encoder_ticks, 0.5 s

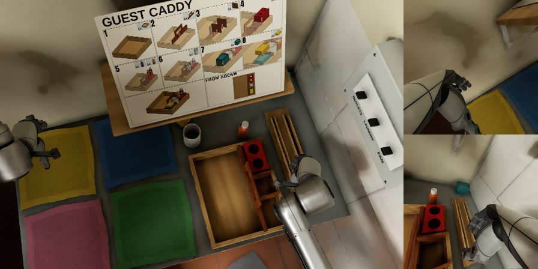R joints -34 70 23 111 51 -59 55, 390 -708 979, 2 14 -99, 72 -68 -8, 42, tips 14 22 134, 25 80 135, 6 80 135, -11 81 132. L joints 112 28 -108 81 -99 54 -96, 673 -53 1100, 0 0 -100, -100 0 0, 104, tips 9 10 133, 25 -112 135, 6 -113 135, -11 -113 131. Torso joints 809. Base. Camera 229 -355 2083, 32 -12 -94, -32 -95 1
1660,2844,2308,3311,2631,1373,2678,42,14,22,134,25,80,135,6,80,135,-11,81,132,3327,2370,814,2973,920,2660,957,104,9,10,133,25,-112,135,6,-113,135,-11,-113,131,809,0,0,2048

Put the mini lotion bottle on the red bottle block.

1582,2696,2494,3313,2658,1356,2356,42,13,22,135,25,79,135,6,80,136,-11,81,132,3327,2369,814,2971,921,2660,954,104,9,10,133,25,-112,135,6,-113,135,-11,-113,131,808,0,0,2048
